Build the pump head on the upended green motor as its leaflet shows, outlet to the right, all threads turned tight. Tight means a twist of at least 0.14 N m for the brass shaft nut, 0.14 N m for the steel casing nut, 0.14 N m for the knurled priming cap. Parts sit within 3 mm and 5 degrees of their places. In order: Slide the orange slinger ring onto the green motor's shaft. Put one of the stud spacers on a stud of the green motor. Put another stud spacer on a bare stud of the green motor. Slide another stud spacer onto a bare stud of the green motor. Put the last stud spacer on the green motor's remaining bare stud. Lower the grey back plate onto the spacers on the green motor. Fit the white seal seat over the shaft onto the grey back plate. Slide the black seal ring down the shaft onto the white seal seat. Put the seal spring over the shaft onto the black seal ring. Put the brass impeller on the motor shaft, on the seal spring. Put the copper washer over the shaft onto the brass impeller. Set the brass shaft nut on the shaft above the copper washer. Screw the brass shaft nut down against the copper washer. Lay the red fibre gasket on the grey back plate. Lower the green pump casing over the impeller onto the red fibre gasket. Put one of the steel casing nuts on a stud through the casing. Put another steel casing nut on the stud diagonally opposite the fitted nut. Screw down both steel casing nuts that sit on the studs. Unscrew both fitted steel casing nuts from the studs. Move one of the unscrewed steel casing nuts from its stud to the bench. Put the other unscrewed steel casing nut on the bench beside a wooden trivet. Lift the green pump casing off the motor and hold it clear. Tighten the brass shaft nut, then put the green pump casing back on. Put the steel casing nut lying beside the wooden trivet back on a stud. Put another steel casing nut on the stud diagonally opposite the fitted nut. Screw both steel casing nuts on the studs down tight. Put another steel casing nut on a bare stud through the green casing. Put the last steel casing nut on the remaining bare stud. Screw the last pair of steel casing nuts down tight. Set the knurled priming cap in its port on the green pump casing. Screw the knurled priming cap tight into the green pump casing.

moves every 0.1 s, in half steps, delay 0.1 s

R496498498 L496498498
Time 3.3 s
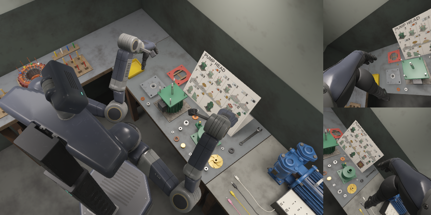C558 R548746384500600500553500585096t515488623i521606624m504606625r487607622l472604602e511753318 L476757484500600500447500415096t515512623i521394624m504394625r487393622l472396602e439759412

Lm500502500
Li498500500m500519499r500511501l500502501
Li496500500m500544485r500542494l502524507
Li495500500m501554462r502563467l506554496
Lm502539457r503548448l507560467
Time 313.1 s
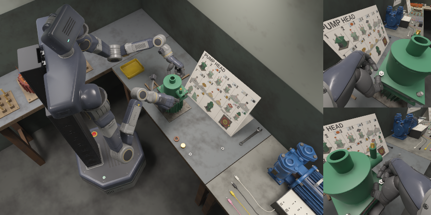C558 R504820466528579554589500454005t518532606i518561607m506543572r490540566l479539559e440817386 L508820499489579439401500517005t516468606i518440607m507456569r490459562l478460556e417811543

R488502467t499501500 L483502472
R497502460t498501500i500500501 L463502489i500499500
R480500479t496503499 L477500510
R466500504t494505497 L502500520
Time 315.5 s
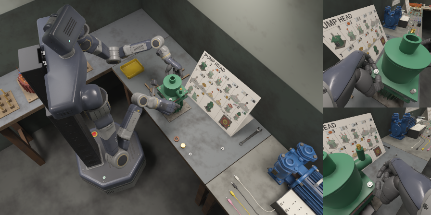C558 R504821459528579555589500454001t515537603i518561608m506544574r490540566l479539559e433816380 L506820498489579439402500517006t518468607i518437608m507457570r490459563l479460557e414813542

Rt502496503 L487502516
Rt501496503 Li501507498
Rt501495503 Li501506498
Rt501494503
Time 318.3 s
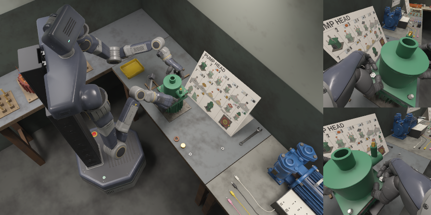C558 R503819467529579555589500454005t517533606i518561607m506543571r490540566l479539559e429822395 L506819494490579439401501517006t518468607i518438608m506454573r490459566l478461560e416812541

R484502476i499501501m500501504 L499506523t499500500m500502501
R493500465i500502501 L495502535i500504499
R488500476m500501500 L502500533
R468498500500500500500m500500499 L527500513i501509497m500499500
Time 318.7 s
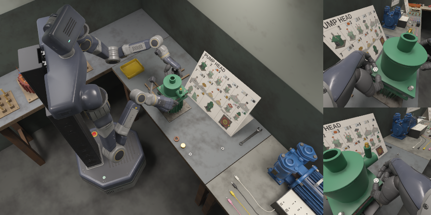C558 R502820462528579555589500455007t518530608i518561608m506544575r490540566l479539559e428819386 L504820499489579439402500518008t518467607i517432611m506457574r490459566l478461560e414813543

R468498520 L531500493i501509496m500499500
R500498522 L504498480i500502499
R511500531 L490500472i500499500
R502500542i500496499e472522575 L501500466t501498499
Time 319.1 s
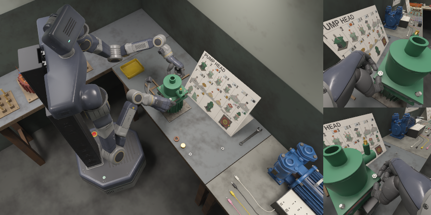C558 R499820463529579555589500454007t517533606i517565608m507544574r490540566l479539559e428820388 L508820498489579440402500518006t517470607i518440607m506456573r490459566l478461560e417811543

R508502529i500495499e468518567 L493500475i500499501
R528502501i501493498e497506529 L464498494t501497498
R528504485i501495498e508498497 L459498509m500501500
R500504483i500500499e498494478 L481506514t500499500m500502500
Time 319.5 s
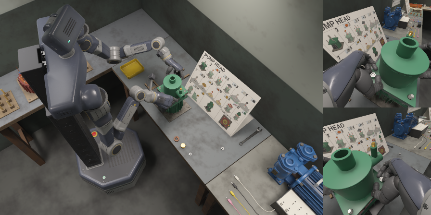C558 R503819467528579555589500454005t517533606i518561608m507543571r490540566l479539559e424823399 L506819495490579439401501517006t518468606i518439608m506454574r490459566l478461560e416813541

R484502476i500502500m499501504e499490459 L499506523t500501501i500501499m500502501
R493500465e507486447 L493502534i500503498
R487500473i500501501m500500501 L502500533i500505497
R466498499m500500499 L529500514i501509496
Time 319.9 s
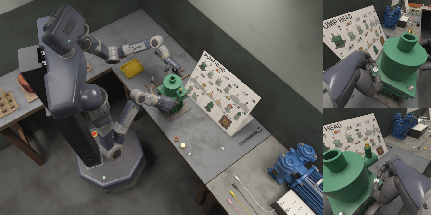C558 R502820463527579555589500455007t518531608i518562607m506544575r490540566l479539559e425821391 L504820498489579439402500518008t518468607i518432610m506457574r490459566l478461560e414813542

R468498520 L533498492i501507497m500499500
R500498522 L503498477i500502500
R513500531 L488500471t500498499i499499501
R504502543i500496499 L498500467i500498501
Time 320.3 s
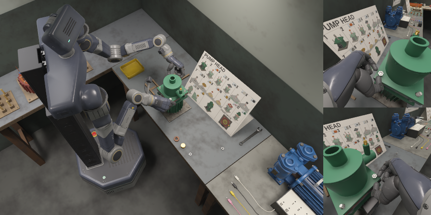C558 R499819463529579555589500454007t517533606i517565609m506544574r490540566l479539559e425821391 L508820498489579440402500518007t517470607i518440607m506457574r490459566l478461560e417811543

R507502531i500495498e456516581 L493498475t501497499
R530500501i501493498e440510601 L465498495
R529504488i501495498 L458500507m500501500
R500504483i500499500 L478504513
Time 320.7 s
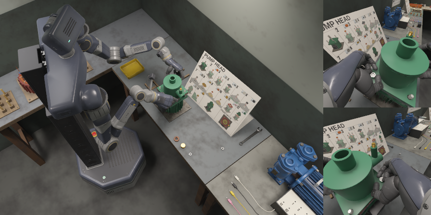C558 R503819467528579555589500455005t517533606i518561608m506543571r490540566l479539559e416824409 L507819495490579439401501517006t518467606i518438608m506453575r490459566l478461560e416813541

R481502477i500501500m500501504 L500504517t500501500m500502500
R490502466i500502501m500500503 L497504529i500505498m500501500e497496514
R501502466i500501500m500500501e523484438 L488502536
R505500478m500500499e511490468 L486502529i500508497
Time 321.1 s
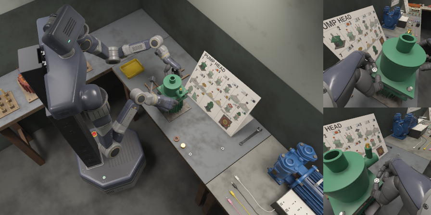C558 R502820463528579555589500455007t518531607i518561608m506544575r490540566l479539559e423822394 L504819497489579439402500518007t518467606i518433610m506457574r490459566l478461560e414813542

Re503496493 Li501510496m500499500
Rt500504497
Rt500504497 Li500499500
hold
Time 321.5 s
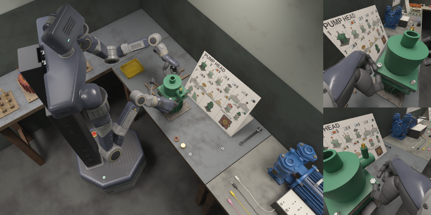C558 R502820461527579555589500455008t517530608i518561608m506544574r490540566l479539559e424821390 L503820501489579439402500518004t518468606i518441607m506457574r490459566l478461560e413813543

Rt500505496
Rt501505496 L498498499i500499501
Rt502505497
hold
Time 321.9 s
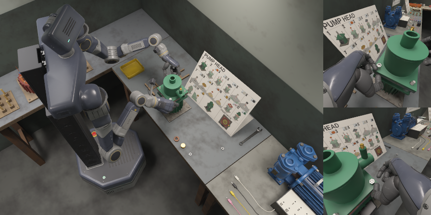C558 R502820460528579555589500455006t516532605i518561608m506544574r490540566l479539559e424821390 L503820501489579439402500518005t518468606i518439607m506456574r490459566l478461560e413813543

hold
Rt501500501
hold
Rt501499502 Li499500500
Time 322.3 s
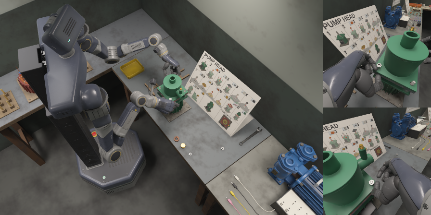C558 R503820460528579555589500455002t517535604i518561608m506544574r490540566l479539559e424821390 L503819501489579439402500518005t518468606i518438608m506456574r490459566l478461560e413813543

Rt501498502
Rt501497502e505498498
Rt501497502e523492481
Rt501497502e540482465
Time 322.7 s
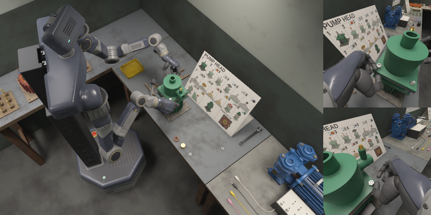C558 R503820460528579555589500455003t517535605i518561608m506544574r490540566l479539559e424821389 L503819501489579439402500518005t518468606i518438608m506456574r490459566l478461560e413813543

Rt501497502e550476458
Rt501496502e553470459
Re555466460
R497500503e556464464
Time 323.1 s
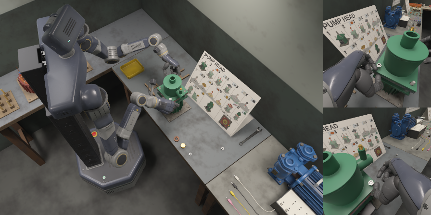C558 R503820460528579555589500455005t517533606i518561608m506544574r490540566l479539559e434816381 L503819501489579439402500517005t518468606i518439608m506456574r490459566l478461560e413813543

Re539476479
hold
hold
R483500510t502498502
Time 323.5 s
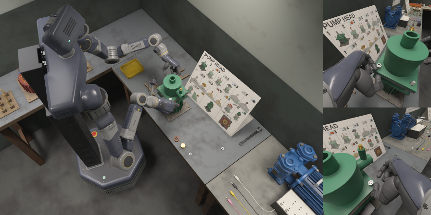C558 R503820460528579555589500455006t517532606i518561608m506544574r490540566l479539559e442811375 L503820501489579439402500517005t518468606i518439608m506456574r490459566l478461560e413813543

R472500517
R466498519t501499501 Li500499500
R472498517t499501499
R496500516
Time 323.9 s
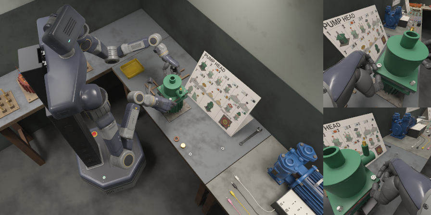C558 R498820462528579555589500455007t519531608i518562608m506544574r490540566l479539559e441812377 L503819501489579439402500518005t518468606i518438608m506456574r490459566l478461560e413813543

R514502523 Li500501500
R514498536e517510537
R508496549
R520504530i500496501
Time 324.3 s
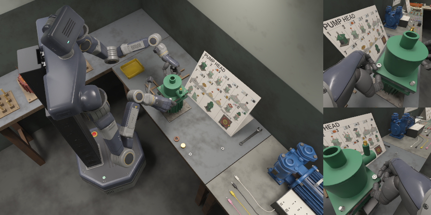C558 R499819464529578555588500453008t518532607i518565608m506544574r490540566l479539559e442814381 L503819501490579440401500517005t518468606i518439607m506456574r490459566l478461560e413813543

R533500494
R515502484i500498500m500500504
R489504480i500500499
R485502472t499501499m500500502
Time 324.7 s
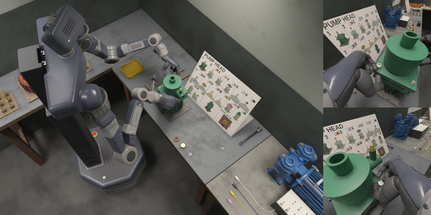C558 R504819466528579555589500455006t518531607i518561609m506544573r490540566l479539559e444814383 L503819501489579439402500517005t518468606i518439608m506456574r490459566l478461560e413813543

R492498467
R477498487t499502499
R463498511m500500499
R482500523
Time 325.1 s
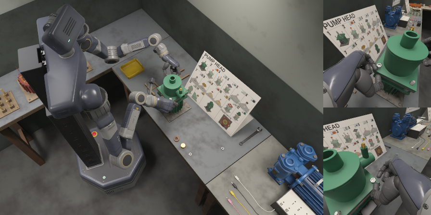C558 R500820461528579555589500455006t517532606i518562608m506544575r490540566l479539559e440813378 L503819501489579439402500518005t518468606i518439608m506456574r490459566l478461560e413813543

R509500525e513510531 Li500499500
R509500536e517512539
R501500539i501496499e514512540
R517500518i501494499e512504518
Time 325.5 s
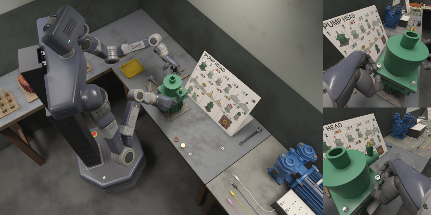C558 R500819466528579555589500454007t517532606i517566609m506544574r490540566l479539559e441815383 L503820501489579439402500517005t518468606i518439607m506456574r490459566l478461560e413813543

R533498494i501494498m500500502e509494495
R519502484 Li500500501
R490504481i500501500m499500503
R486502471m499500503
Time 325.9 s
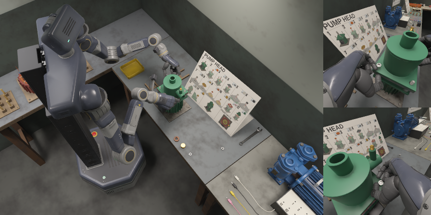C558 R504819466528579555589500455005t517532607i518560607m507543573r490540566l479539559e442815384 L503819501489579439402500517006t518468606i518438608m506456574r490459566l478461560e413813543

R492498467m500500501
R478498485
R463498511m500500499 Li500500499
R482498523
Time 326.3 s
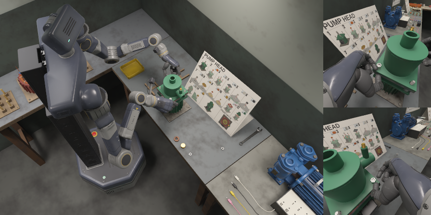C558 R500819461528579555589500455006t517532607i518561608m506543575r490540566l479539559e438814379 L503819501489579439402500517006t518468606i518438608m506456574r490459566l478461560e412813543

R509500525i500499500
R509500536
R501500539i500496499e514512540
R515500517i500494498e515502517 Li500500501
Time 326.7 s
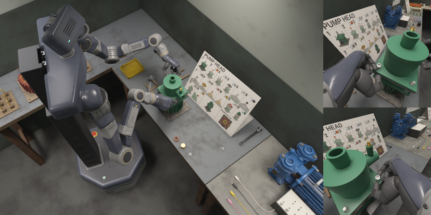C558 R500819466528579555589500454007t517532606i517566609m506543574r490540566l479539559e439816385 L503820501489579439402500517005t518468606i518438607m506456574r490459566l478461560e413813543

R533500494i501494498
R519504484
R490504481i500501500m500501503
R486502471m500501503
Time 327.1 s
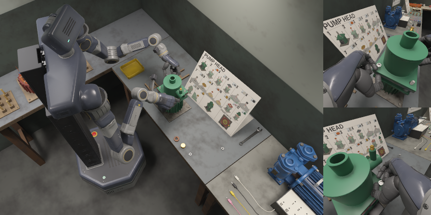C558 R504819466528579555589500455005t517532607i518560607m506543573r490540566l479539559e440816385 L503819501489579439402500517005t518468606i518438608m506456574r490459566l478461560e412813543

R498498462m500500501
R502498473
R504500484t500502498m500500499
Rt500503497
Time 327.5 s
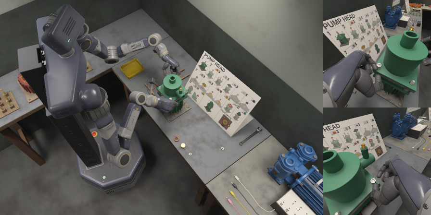C558 R502819461528579555589500455007t517530608i518562608m506543575r490540566l479539559e437815380 L502819501489579439402500518005t518468606i518438608m506456574r490459566l478461560e413813543

hold
hold
Rt501503499
Rt501501500
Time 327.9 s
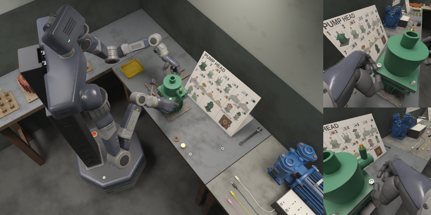C558 R502819460528579555589500455006t517532606i518562608m506544574r490540566l479539559e436814379 L503820501489579439402500518005t518468606i518438608m506456574r490459566l478461560e413813543

R492498503t500494501i499505500 L503496497t500505501i499494500
R480494511t500493501 L516494493i499493499
R481490516495502502500t500494501 L522490489505504498500t500504500
R494490515486508507500t500498500 L512490486515512495500
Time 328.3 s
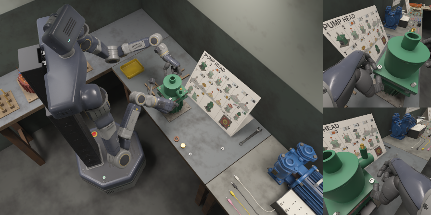C558 R501819461528579555589500455011t517529606i517566608m506544574r490540566l479539559e436815380 L505819501489579439402500517011t518471607i517434608m506456574r490459566l478461560e414812543

R501496513480512511500e546514573 L501492487522518494500i500501500
R501498513477514514500e576492557 L495494485525522493500
R502492512480512511500e581480546 L496492488522520494500
R501492509489506506500 L497494492514512497500
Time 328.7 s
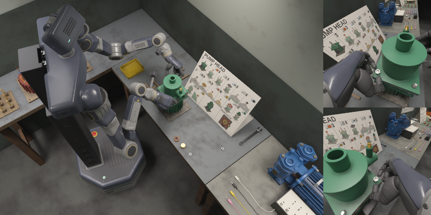C558 R500818463525587542585500448014t517527606i517567608m506544574r490540566l479539559e446817393 L506818498486587453404500529013t518473606i517432607m506456574r490459566l478461560e420808546

hold
L496498498
hold
hold
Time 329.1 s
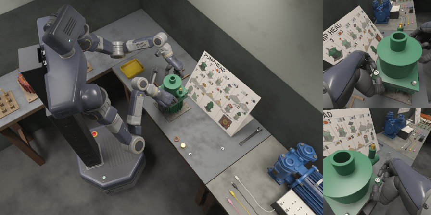C558 R501817464524590537584500445014t517527606i517567608m506544574r490540566l479539559e452815397 L506817497484590459406500535013t518473606i517433607m506456574r490459566l478461560e422806546

hold
R497500501
hold
L496498500
R497498501
hold
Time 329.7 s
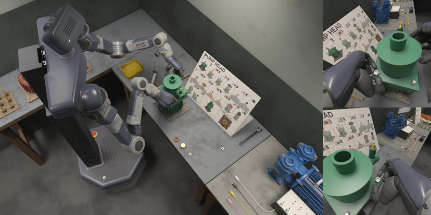C558 R500818465524590537584500445014t517527606i517567608m506544574r490540566l479539559e452815397 L506817498485590459406500534013t518473606i517433607m506456574r490459566l478461560e422806546

hold
R499502497500506500500 L500502500501490498500
R500504496500516500500 L502506501501476498500
R500506496500522500500 L501508498498466499500
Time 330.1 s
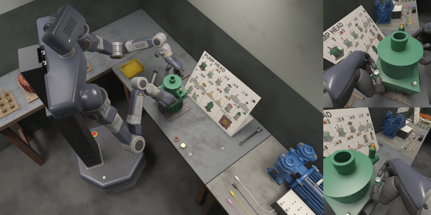C558 R501818464525590536582500443014t517527606i517567608m506544574r490540566l479539559e453815397 L506818498487590458404500529013t518473606i517433607m506456574r490459566l478461560e422807546

R501506498501522498500 L501508498498466499500
R501504498499516497500 L501506498501476498500
hold
R499498497500502500500 L498498499500498500500
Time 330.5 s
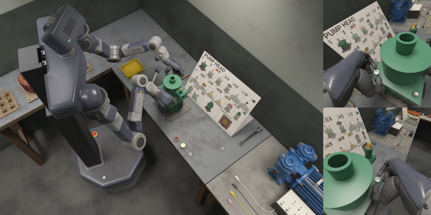C558 R501819464530590532573499432014t517527606i517567608m506544574r490540566l479539559e454815401 L507819497497590456400501509013t518473606i517433607m506456574r490459566l478461560e417811543

Rt500501500i500498500 Lt500498500i500501500
Rt500505500i500495500 Lt500495500i501504501
R497500501
Ri501495500 Li500505500
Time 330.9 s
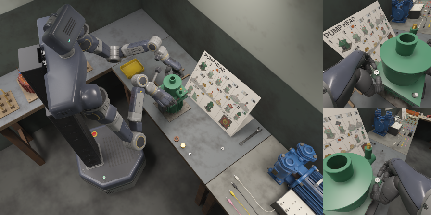C558 R501819464530590532573500432009t517530606i518564608m506543574r490540566l479539559e454815401 L507819498497590456400501509009t518470606i518435608m506456574r490459566l478461560e417811543

Rt500502500i501495500 Li500505500
Ri501495500 Lt500499500i500505500
Rt500502500i500495500 Lt500498500i501505500
Rt500503500i499500499 Lt500497500
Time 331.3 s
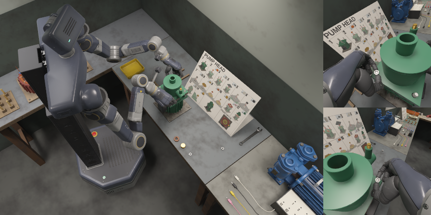C558 R501819464530590532573500432004t517533606i519559609m506543574r490540566l479539559e454815401 L507819498497590456400501509004t518467607i518440608m506456574r490459566l478461560e417811543

Rt501500500i500498499 L498500499t500497500i500500499
Rt501503498i501495497m500500499r500500499 Lt500499499i500504498
Rt501506497i502491496m500500497r500500497l500500497 Lt501496497i501507496m500500497r500500498l501499498
Rt500508496i502490495m500500497l501500497 Lt501492495i502510494r500500497
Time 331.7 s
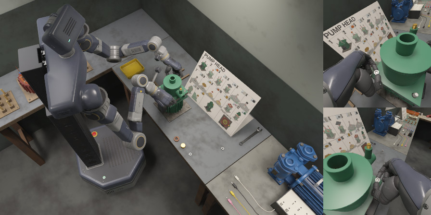C558 R501819464530590532573500432002t518534606i518558608m506543573r490540566l479539559e454815401 L507819498497590456400501509002t518466606i518442608m506456574r490459566l478461560e417811543

Rm500500497r500500497 Li502509495m500500497l501500497
Rt501508496i502490495m500500497r500500497l501501498 Li502510495m500500497r500500497l500500498
Rm500500497r500500497l501501498 Lm500500497l500500498
Rt501508496i501489494m500500497r500500497l500500498 Lm500500497r499500497l500500498
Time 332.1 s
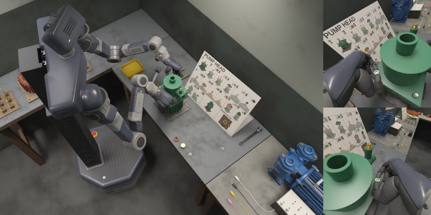C558 R501819464530590532573500432001t518534606i520558609m506544569r490540562l479540555e454815401 L507819498497590456400501509002t518466606i519442608m506456569r491459562l479460556e417811543

Rm500500497r500500497l500500498 Lm500500497l501499498
Lm500500497r500500497l500499498
Rm500500497r500501497l500501498
Lm500500497r500499497l500500498
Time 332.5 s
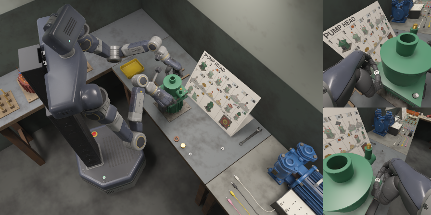C558 R502819464530590532573500432002t518534606i518558609m506544565r490541558l479540553e454815401 L507819498497590456400501509002t518466606i519442608m506456565r490459558l479459553e417811543

R496496500 L496496500
R496494500m500501499r500501499l500501499 L496494500
R496490500 L496490498m500499499r500499499l500499499
R496488500 L496486498
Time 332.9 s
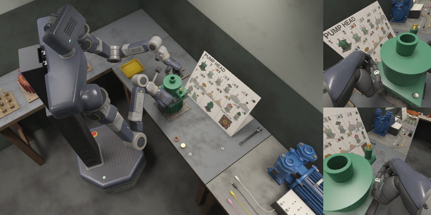C558 R502819464530590532573500432002t518534606i518558609m506544563r490542557l478541551e454815402 L507819498497590456400500509002t518466606i519442608m506456563r490458556l478460552e417811543

R496484500r499501499 L496482500
R496482500 L496480500
R497484501e504500512 L497484501
R500484500e484512524 L498486499
